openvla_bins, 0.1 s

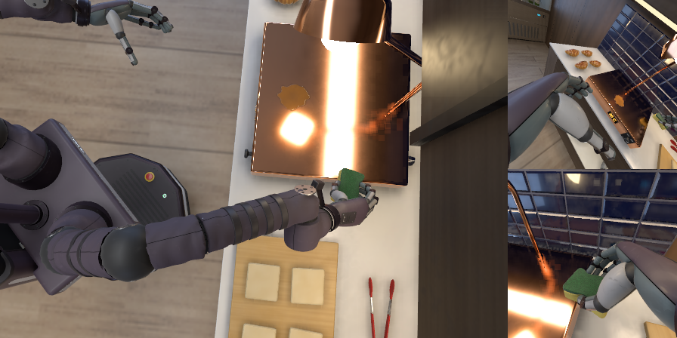R 261 47 951, 22 -41 89, 97 14 -17, 47, tips 16 9 140, 21 71 141, 4 71 141, -13 67 136, -28 68 121. L -258 -316 885, 69 63 35, -54 77 -34, 114, tips 15 24 137, 21 -109 141, 4 -109 141, -13 -110 136, -28 -111 118. Camera 1083, 0 -16 -99

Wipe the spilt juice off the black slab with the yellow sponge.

117 113 130 128 128 124 70 128 128 128 128 128 128 128 128 128 128 128 128 128 128 128 128 128 128 128 128 128 255 128 128 128 128 128 128 128 128 128 128 128 128 128 128 128
